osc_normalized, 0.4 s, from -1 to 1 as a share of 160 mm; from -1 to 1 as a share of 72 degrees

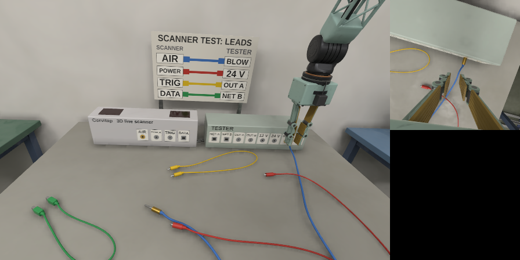R -30 -732 110, 0 -2 -100, -99 -15 0, 30. Camera 411 -67 507, -5 -87 -49, -100 3 5

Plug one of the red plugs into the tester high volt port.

[0.265, 0.237, 0.006, 0.000, -0.001, 0.405, 0.55]
